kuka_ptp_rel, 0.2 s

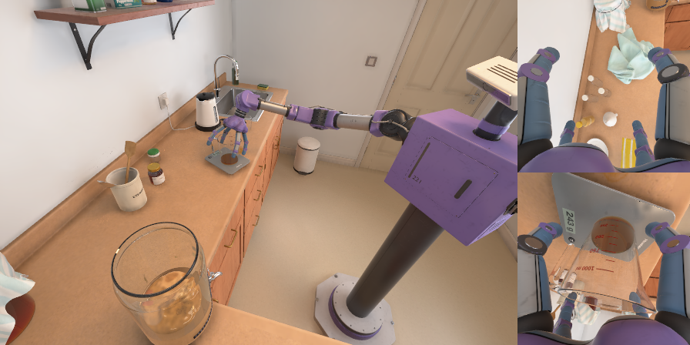R joints 26 67 59 109 -98 -85, 590 -767 1024, 46 17 -87, 1 98 20, 190, tips 0 -104 179, 105 0 179, 0 105 178, -105 0 179. L joints 55 97 84 -127 135 -134, 410 667 1495, 64 -14 -75, 5 -97 23, 195, tips 0 110 179, 110 0 179, 0 -110 179, -110 0 179. Camera 923 266 1750, -35 -68 -64, -90 42 5

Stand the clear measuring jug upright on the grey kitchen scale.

R: PTP_REL {A1 -0.13, A2 0.77, A3 0.49, A4 0.87, A5 -0.48, A6 0.59}
R: GRIP(189.6)
L: PTP_REL {A1 0.08, A2 -0.06, A3 -0.01, A4 -0.15, A5 0.12, A6 -0.09}
